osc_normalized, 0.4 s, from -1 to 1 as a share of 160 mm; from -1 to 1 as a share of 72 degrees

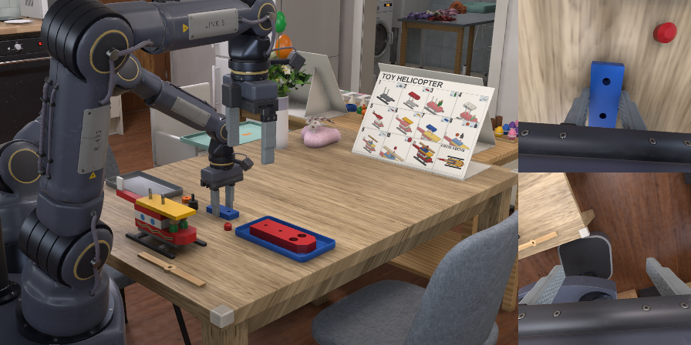R 385 -203 357, 0 0 -100, 0 -100 0, 110. L 598 332 17, 0 0 -100, -96 -26 0, 37. Base. Camera -161 -1186 693, 47 82 -32, 87 -50 0

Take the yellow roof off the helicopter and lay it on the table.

[0.000, 0.000, 0.000, 0.000, 0.000, 0.000, -1.00, 0.000, -0.002, -0.005, 0.000, 0.000, 0.000, 0.00, 0.000, 0.000, 0.000]
